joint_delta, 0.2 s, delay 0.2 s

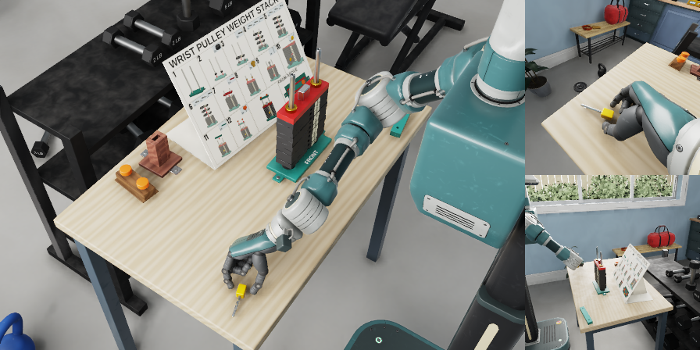R joints 45 14 -98 98 6 -50 99, 370 210 18, -14 43 -89, 95 32 0, 20, tips 15 22 124, 16 71 125, 6 43 74, -10 40 66, -21 39 60. Torso joints 732. Base. Camera -33 730 1108, 37 -55 -75, -83 -56 0

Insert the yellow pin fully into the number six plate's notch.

R499501502500500501499495t500504500i499497500m500500500l500500500
